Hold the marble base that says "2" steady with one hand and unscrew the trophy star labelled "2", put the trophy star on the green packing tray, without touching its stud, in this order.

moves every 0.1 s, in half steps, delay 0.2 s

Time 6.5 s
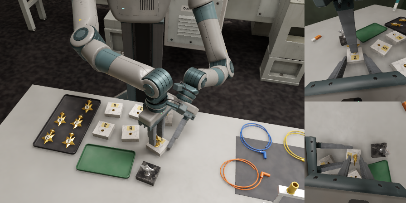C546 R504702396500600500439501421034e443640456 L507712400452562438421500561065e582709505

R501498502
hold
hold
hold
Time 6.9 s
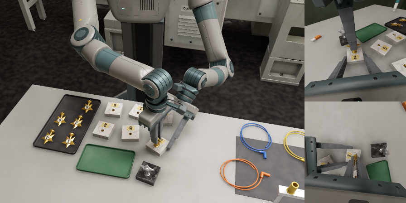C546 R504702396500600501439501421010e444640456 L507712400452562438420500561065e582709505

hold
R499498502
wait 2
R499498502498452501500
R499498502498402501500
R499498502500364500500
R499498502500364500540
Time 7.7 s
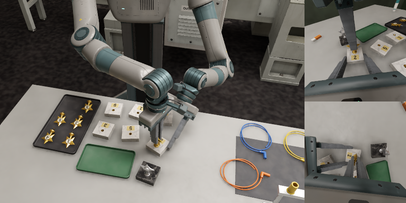C546 R504702396500600500443500418010e444640456 L508712400452562437420500560065e582709505

R499498502500440500540
R499498502499532498540e507510502
R497498503499606498517
R497498505500638500500
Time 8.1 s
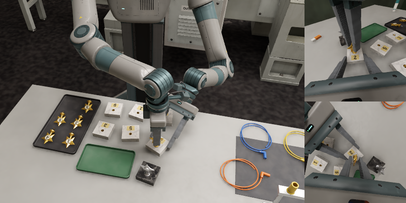C546 R504702395500600500504500400051e444638456 L507712400452562438421500561065e582709505

R497498503500650500500
R499498504500652500500
R497498503500654500500
R497498505500654500500
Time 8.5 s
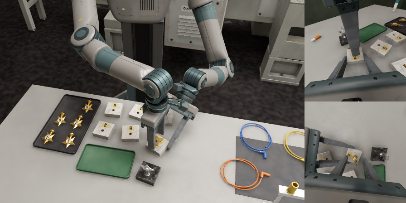C546 R504702395500600500436500423060e444640456 L507712400452562438421500561065e582709505

R497498503500654500500e516516506
R499498502500654500500
R499498502500654500500
R497498503500654500500
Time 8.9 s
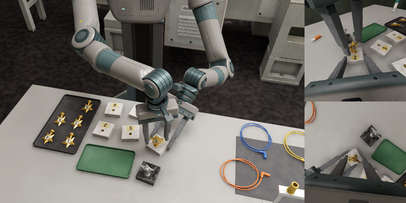C546 R504702396500600500400500498060e445643457 L507712400452562438421500561065e582709505

R497498503500652500500
R497496503500652500500
R499496502500616500460
R499498504500528500460e498474492
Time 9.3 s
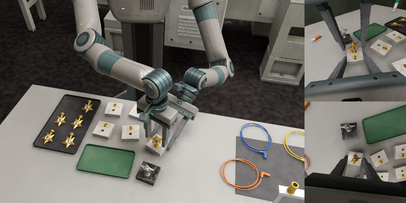C546 R504702395501600500433500574060e446645458 L507712400452562438421500561065e582709505

R499498504500438500460e485438484
R497496503500378500476e482424482
R494496502500356500500
R494496502500348500500
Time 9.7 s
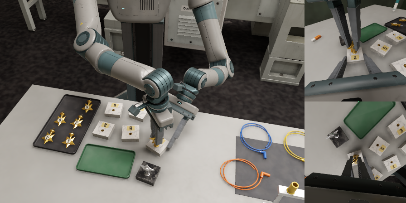C546 R504702396500600500443500582010e444639456 L508712400452562437420500561065e582709505

R496496501500346500500
R496496501498346501500
R496496501498346501500
R497496503498346499500
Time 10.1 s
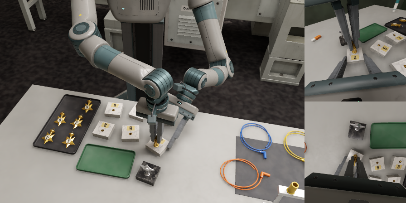C546 R504702396500600501401500513010e443635455 L507712400452562438420499561065e582709505

R499496502498346499500
R499496502498346499500
R499496502498346501500
R499496502500346500500
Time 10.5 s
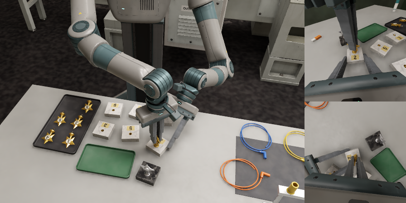C546 R504702396500600500425500434010e442633455 L507712400452561437420500561065e582709505

R501496502500350500540
R501496502500414500540
R499496502500506500540
R497498503500588500511
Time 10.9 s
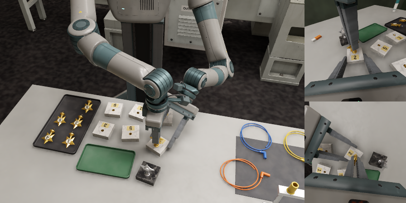C546 R504702396500600500499500400034e443632455 L507712400452562438420500561065e582709505

R497498503500632500500
R497498503500648500500
R497498503500652500500
R497498503500654500500e507512502
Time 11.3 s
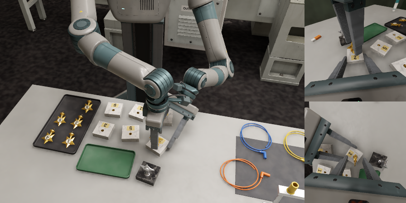C546 R504702395500600501459501409060e443632455 L507712400452562438421500561065e582709505

R497498505500654500500
R499498504498654501500
R499498502498654501500
R499498502500654500500
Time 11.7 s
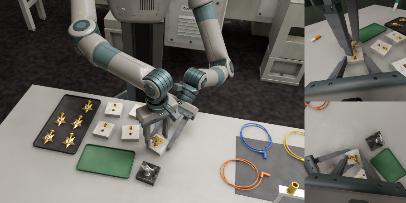C546 R504702396500600501404500471060e442634455 L507712400452562438421500561065e582709505

R497498503500654500500
R497498503500654500500
R497498505500654500500
R497496503500646500500e511512503
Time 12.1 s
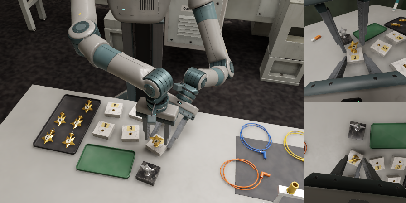C546 R504702395500600500415500553060e442635455 L507712400452562438421500561065e582709505

R499496502500606500500
R499498502500560500500
hold
hold
